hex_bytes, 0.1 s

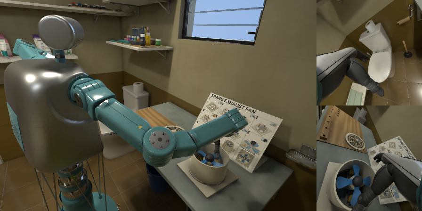R 263 468 586, 0 100 0, 7 0 100, 96, tips 15 -36 107, 21 129 108, 4 130 109. L -540 470 1222, 0 100 0, -28 0 -96, 96, tips 15 12 123, 21 -106 124, 4 -106 125. Base. Camera 627, 2 42 91, 100 -4 0

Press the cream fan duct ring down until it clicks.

800800827800800800000800800800800800800800800800800800800800800800000800800800800800800800800800800800800
